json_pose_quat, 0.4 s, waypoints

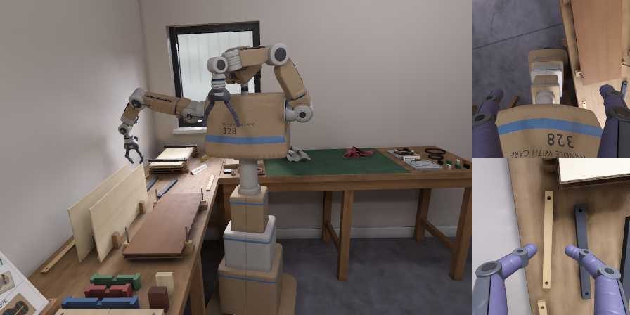R -103 -748 151, -26 -1 -97, -5 100 1, 37, tips 0 -27 146, 0 26 147. L 279 -51 466, 0 0 -100, 0 -100 0, 126, tips 0 75 146, 0 -74 147. Base. Camera 1464 335 688, -92 -25 -29, -25 97 -5
{"right": {"position": [-0.103, -0.748, 0.151], "rotation": [0.130, 0.025, -0.991, 0.000], "gripper": 0.037, "thumb": [0.000, -0.027, 0.146], "index": [0.000, 0.026, 0.147]}, "left": {"position": [0.279, -0.051, 0.466], "rotation": [0.001, -1.000, 0.000, 0.001], "gripper": 0.126, "thumb": [0.000, 0.075, 0.146], "index": [0.000, -0.074, 0.147]}, "base": [0.000, 0.000, 0.000]}

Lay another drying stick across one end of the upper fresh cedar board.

{"right": {"position": [-0.091, -0.754, 0.080], "rotation": [0.130, 0.025, -0.991, 0.001], "gripper": 0.035, "thumb": [0.000, -0.027, 0.147], "index": [0.000, 0.025, 0.147]}, "left": {"rotation": [0.001, -1.000, 0.000, 0.002]}}
